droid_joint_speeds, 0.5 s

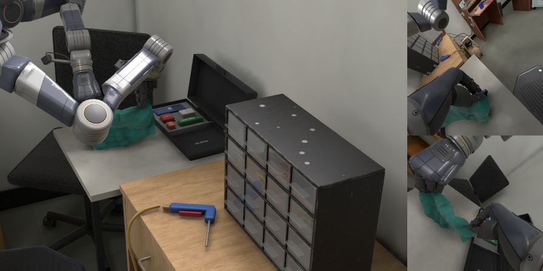R joints 23 64 -64 77 88 -86 -55, 478 -12 122, 0 0 -100, -20 98 0, 0, tips 13 48 123, 24 47 125, 6 62 124, -10 43 56, -22 42 51. L joints 41 79 -107 123 72 -44 -1, 298 7 78, 0 0 -100, -8 100 0, 0, tips 15 -37 125, 23 -49 125, 6 -49 126, -10 -43 56, -22 -42 51. Torso joints 552. Base. Camera 314 -1838 996, 17 86 -48, 98 -19 0

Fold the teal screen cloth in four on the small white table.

[0.08, 0.10, 0.08, -0.09, 0.12, -0.18, -0.17, 1.00, 0.000, 0.000, 0.000, 0.000, 0.000, 0.000, 0.000, 0.000, 0.000, 0.000, 0.000, 0.000, 0.000, 0.000, 0.000, -0.50, 0.20, 0.46, -0.07, 0.02, -0.32, 0.69, 1.00, 0.000, 0.000, 0.000, 0.000, 0.000, 0.000, 0.000, 0.000, 0.000, 0.000, 0.000, 0.000, 0.000, 0.000, 0.000, 0.000, 0.000, 0.000, 0.000]
